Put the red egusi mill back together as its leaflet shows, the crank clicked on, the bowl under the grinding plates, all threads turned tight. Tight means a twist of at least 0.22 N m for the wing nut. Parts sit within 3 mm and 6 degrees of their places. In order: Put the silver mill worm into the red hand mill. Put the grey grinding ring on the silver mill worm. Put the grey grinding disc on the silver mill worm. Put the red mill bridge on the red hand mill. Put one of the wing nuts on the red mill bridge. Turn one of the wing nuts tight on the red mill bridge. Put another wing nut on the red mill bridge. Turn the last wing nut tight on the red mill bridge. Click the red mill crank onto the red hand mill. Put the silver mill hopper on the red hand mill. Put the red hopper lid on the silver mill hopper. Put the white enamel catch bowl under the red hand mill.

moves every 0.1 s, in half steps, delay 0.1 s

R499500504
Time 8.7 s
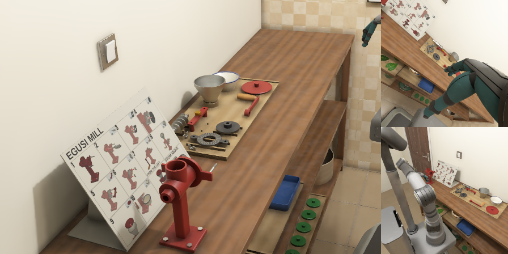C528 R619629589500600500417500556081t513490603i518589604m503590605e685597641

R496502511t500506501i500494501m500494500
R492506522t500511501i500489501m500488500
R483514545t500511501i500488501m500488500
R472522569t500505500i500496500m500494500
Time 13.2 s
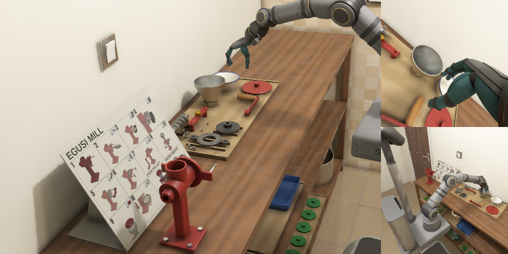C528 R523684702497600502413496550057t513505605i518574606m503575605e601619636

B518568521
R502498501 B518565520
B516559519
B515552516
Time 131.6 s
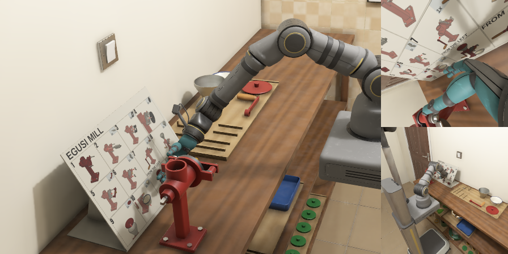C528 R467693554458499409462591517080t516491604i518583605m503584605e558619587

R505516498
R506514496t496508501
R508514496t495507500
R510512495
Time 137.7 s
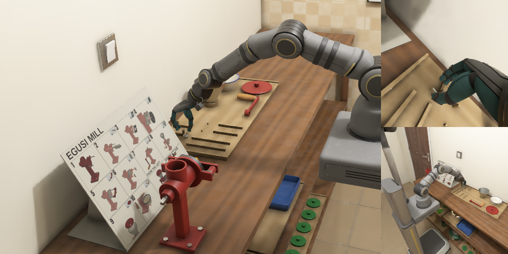C528 R476714645499600500409499542026t512520605i518558606m504558605e558626602

R500520500t500502499i500496499
R502514501t501511497i499492498m500496499
Rt500502500i500498500m500499500
Rt501507498i500496499m500497499
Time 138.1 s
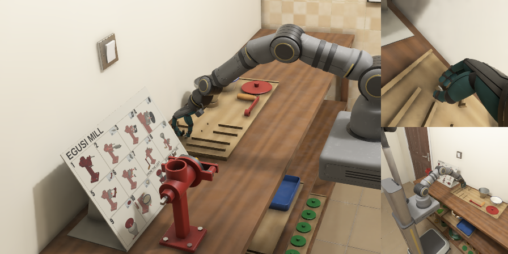C528 R476718645499600500409499542016t513526603i518552604m504555605e558628602

Rt500496501i500504501m500501500
hold
hold
R502500501t500502501i500496501m500496501
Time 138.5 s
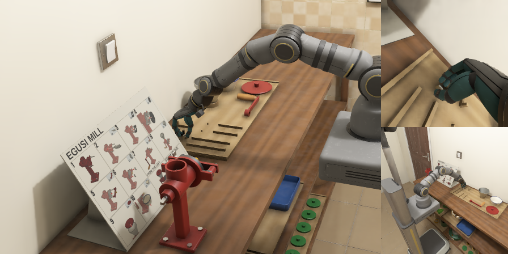C528 R476718645499600500409499542019t513524604i517555605m504555605e558628602

R502502501
Rt500504500i500494500
Rt500505500i500492499m500494499
Rt499505500i500493499m500494499
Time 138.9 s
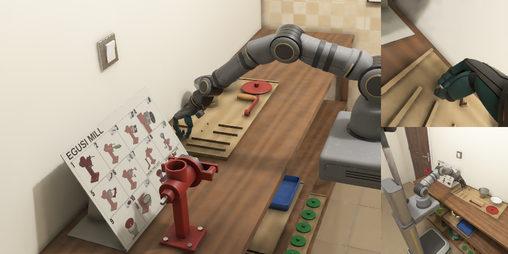C528 R476719645499600500409499542010t513527604i518549606m504550606e558628603

Ri500494500m500494500
Rt500504500i500495500m500495500
Rt500500499i500497500m500495500
Rt501504498i500497498m500500499
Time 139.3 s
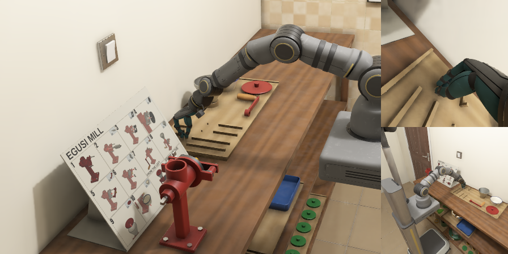C528 R476718645499600500409499542002t513530605i518544606m504545606e558628603

Rt501509497i499495497m500500498
R501498498t501510497m500501499
R498498495m500499499
R496498488t500507498m500497499
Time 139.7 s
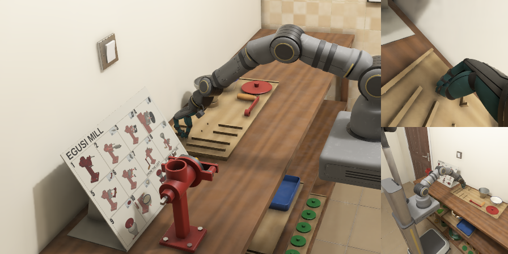C528 R476718645499600500409499542000t513532604i517543605m503546605e558628602

R496498483
R496498483t501506498
R496500488m500498499
R498500493
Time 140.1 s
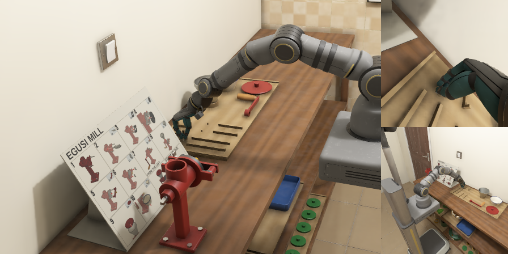C528 R476718642499600500409499542000t512532604i517544605m503545605e557628601

hold
hold
hold
Rt500505499i500496499m500499500
Rt500502500i500499500
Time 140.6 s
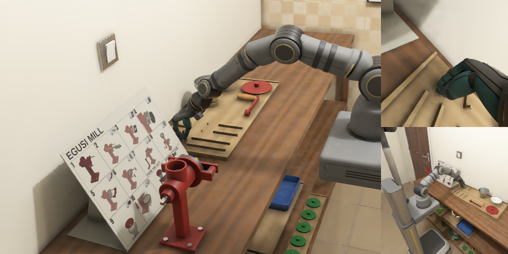C528 R475718641499600500409499542000t512532604i517544605m503545605e557628600

Rt500499500i500501500m500501500
Rt500499500m500501500
Rt500498500i500502500m500502500
Rt500498500i500503500m500503500
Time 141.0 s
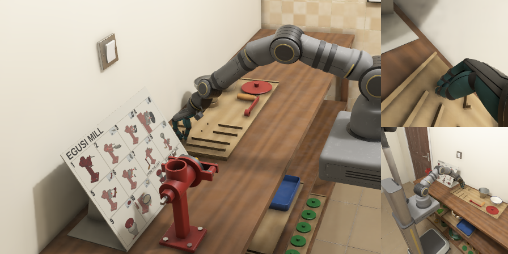C528 R475718641499600500409499542004t512530604i517545605m503546605e557628600

Rt500494500i500507500m500507500
Rt501493500i500509500m500509500
Rt501495500i500508500
hold
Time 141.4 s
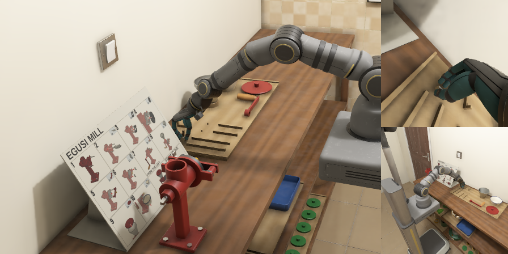C528 R475718641499600500409499542018t513524604i517554605m503554605e557628600

Rt500499500
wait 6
R501500503
R504500506
R507500511500498500500
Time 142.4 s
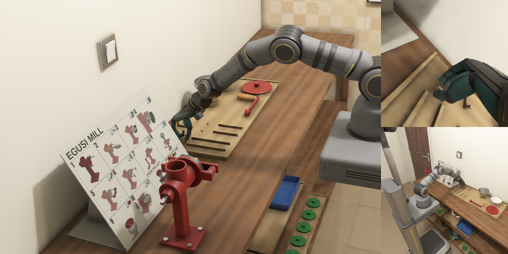C528 R475719642499600500409499542020t513523604i517556605m503556605e557628600

R508500514
R508502514500498500500
R507506509500498500500
R505508504
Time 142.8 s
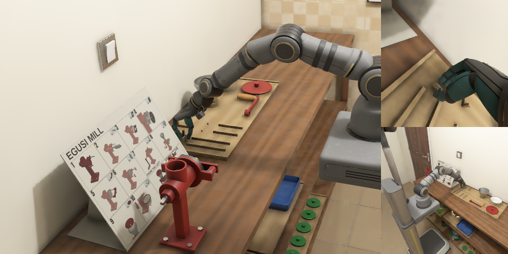C528 R477719644499600500409499541020t513523604i517556605m503556605e558628603

R503508503
hold
hold
hold
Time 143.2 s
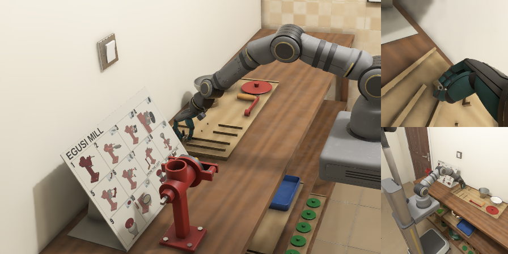C528 R477720644499600500408499540020t513523604i517556605m503556605e558628603

R503500499t500503500i501497500m500498500
Rt500505500i501495500m500495500
Rt500505500
Rt500505500i500495500m500495500
Rt500504500i500495500m500495500
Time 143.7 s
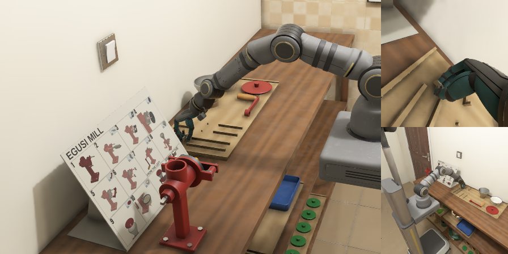C528 R477720644499600500408499540011t513528605i518551605m503551605e558628603

Rt500504500i500495500m500495500
Rt500502499i500498499m500500499
Rt500507498i499497499m501499499
Rt501509497i499496498
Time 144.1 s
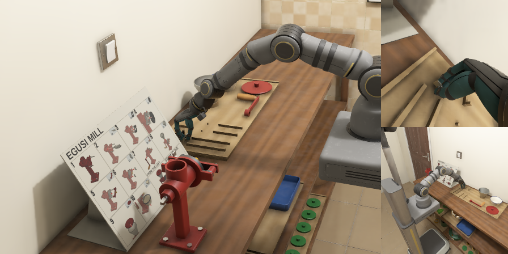C528 R477720644499600500408499540009t513528605i518549605m503550605e558628603

Rm500498499
Ri500495498m500496498
Rt500506498i500496499m500496499
R499494502t500505499i500497499
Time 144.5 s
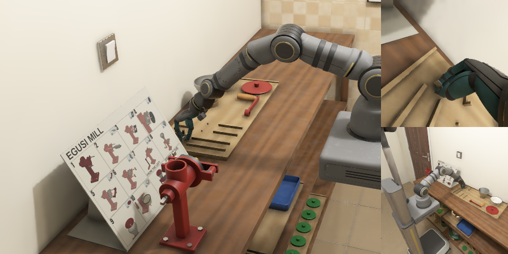C528 R477720644499600500408499540007t513530604i518548605m503550605e558628603

R500486500498500499500m500497499e498494489
R501470496496502499500
R504456489494504498500t500506498
R510446474486508497500
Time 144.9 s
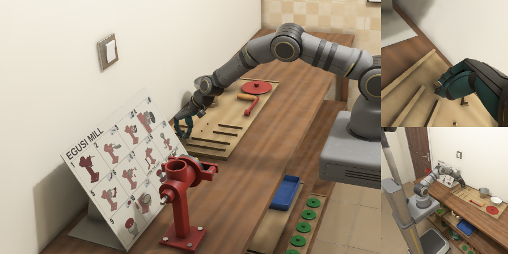C528 R477717643499600499409500541007t513529605i518548605m503550605e558627602

R516444457478512496500
R519450437468518494500
R524460426462522492500t500507498i499497499m501497499
R523468415456526492500t500508498i499496499m501496499
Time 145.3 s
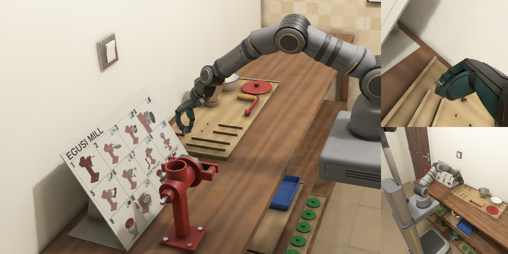C528 R480708635501599485412508547007t513530604i518548605m503550605e560619597

R526472414454526491500
R527472412454526491500m500496498
R527474412455526489500
R527474410455526489500
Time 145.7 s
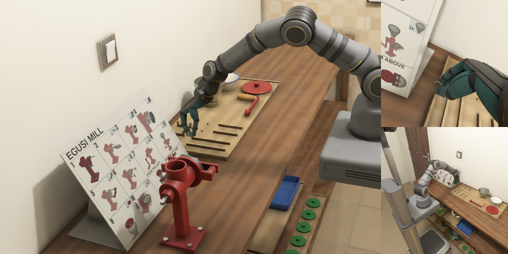C528 R485702616501590456423529557006t513530605i518548605m503550605e564611591

R527474412454526491500
R527474412454526491500i500495498m500498500
R527476412454526491500
R527476410454526491500t501503499i500496499m500499500
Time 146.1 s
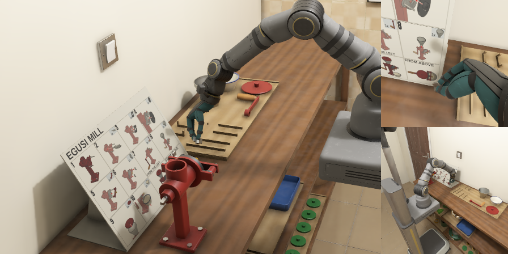C528 R489698599496574433435549558001t513533604i518546605m503547605e568606589

R529476411454526491500t501502499i500498499
R529476411454526491500
R529476411454526491500t500504499i500497499
R527476410454526491500t500504499
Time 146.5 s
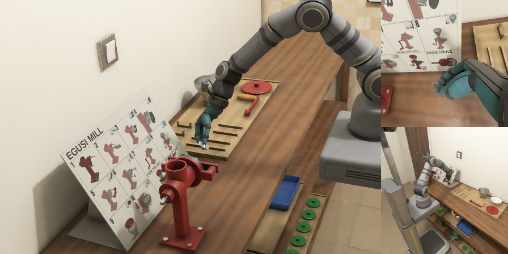C528 R494693585489557418445565553002t513532604i518546604m503547604e571602588

R528476408454526491500
R530478409454526491500
R530478409454526491500t501504499m500499500e522484487
R530476409454526491500
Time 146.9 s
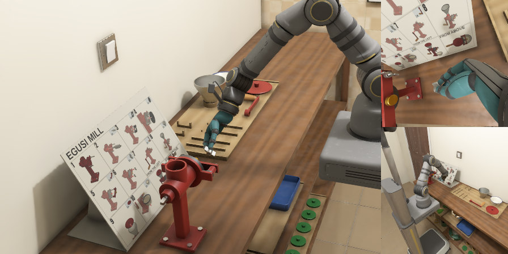C528 R499688566475530408458582538001t513533604i518546605m503547605e577597586

R528476408456524492500
R525478416460522493500t501503499
R523482427464520493500
R518488447472516494500
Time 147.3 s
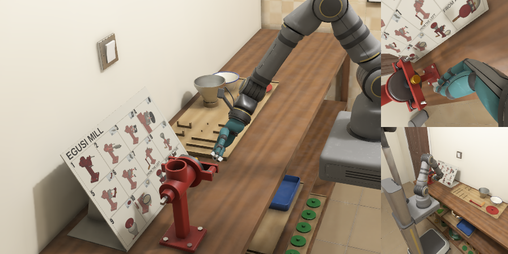C528 R503684550462508408466592522001t513533604i518546605m503547605e580595584

R513490464480510497500
R507494481
R503496493496502500500
hold
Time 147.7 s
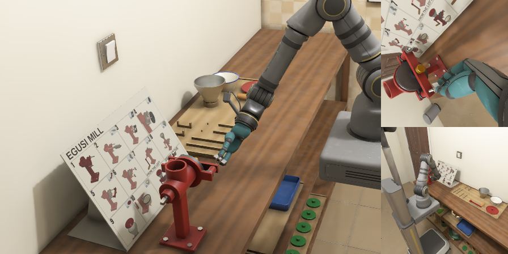C528 R505682545458501409469594515001t513532604i518546605m503547605e581595583

hold
hold
R499500502503496499500
R496500500506494500500
R494498500511488500500
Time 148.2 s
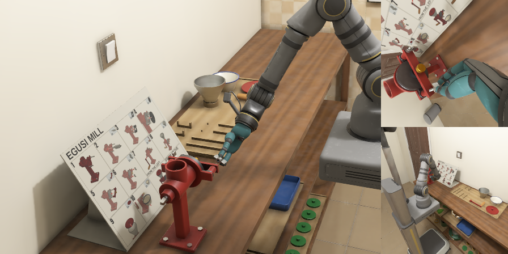C528 R505682545459502409469594516001t513532604i518546605m503547605e581595583

R493498497513484499500
R493498497516482497500
R491498496515482499500
R493496497513486499500
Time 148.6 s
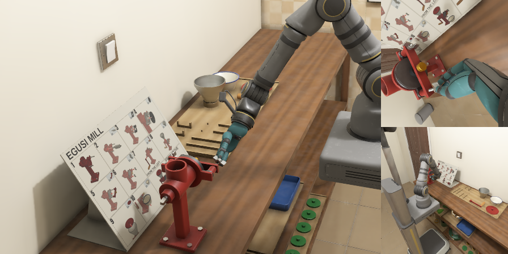C528 R504682544468510406468592521001t513532604i518546605m503547605e581595583

R494498498511488500500
hold
Rt500503499m500498499
hold
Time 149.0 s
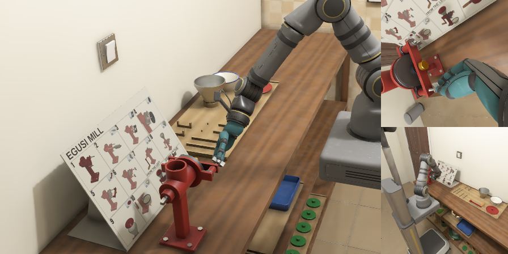C528 R503682544474515405466591524001t513532604i518546605m503547605e580595582

hold
R499498502
R498498499
hold
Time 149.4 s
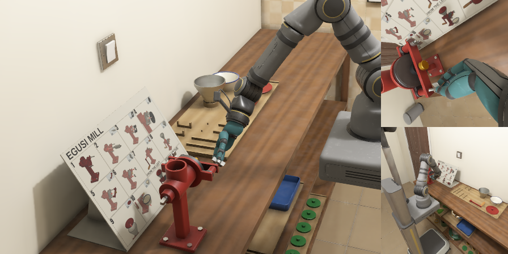C528 R503682544474515405466591524001t513532604i518546605m503546604e580595582

hold
R498498499
hold
hold
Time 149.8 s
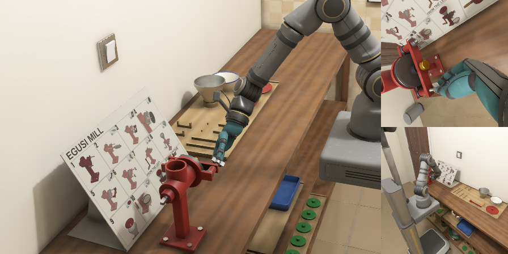C528 R502682543474515405466591524001t513532604i518546605m503546604e580595582

hold
R502498501
hold
hold
R500500500
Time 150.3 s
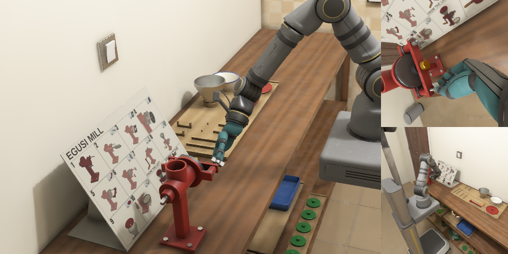C528 R502682543474515405466591524001t513532604i518546605m503546604e580595582

R498500499
hold
hold
hold
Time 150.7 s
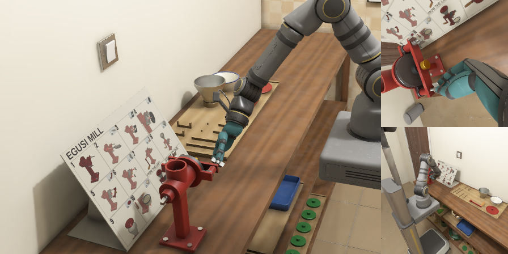C528 R502682543474515405466591524001t513532604i518546605m503546604e580595582

hold
R500498500
R499498497
R497498497
R497500497
R498500495
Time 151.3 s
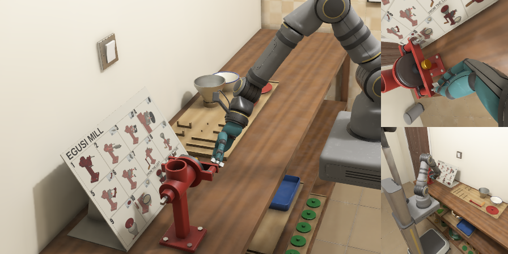C528 R502682542474515405466591524001t513532604i518546605m503546604e580595581

R498500493
R496498492
R496498494
hold
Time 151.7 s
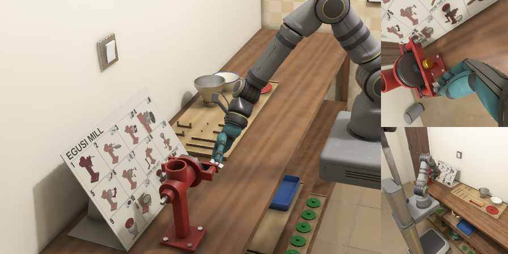C528 R501682541474515405466591524001t513532604i518546605m503547604e579596581

R499498497t501504499i499496498
Ri499495498m500498499
Rt502505499
hold
R500500500
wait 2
R500498500
Ri500496499
Rt500502500i500498500m500499500
Rt500499500i500500499m500501500
Rt500498500i500501500
Rt500498500i500502500m500502500
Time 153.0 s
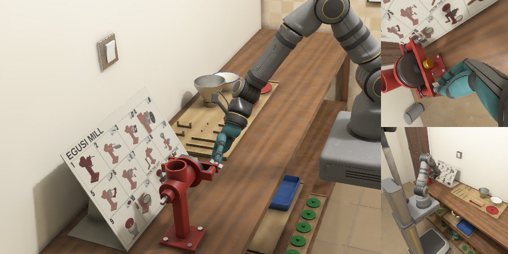C528 R501682541474515405466591524002t512532604i517546605m503547605e579596581

Rt500497500i500502500m500503500
Rt500494500i500505500m500505500
Rt500487500i500511500m500510500
Rt501479500i500516501m500515501
Rt500480500i500519501m500518501
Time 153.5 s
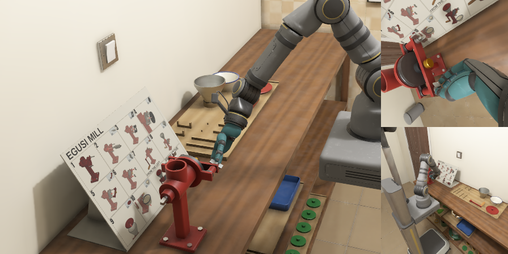C528 R501682540474515405466591524018t512524604i517554605m503554604e579596581

Rt500482500i500519500m500518501
Rt500483500i500519500m500519500
Rt500486500i500515499m500515499
hold
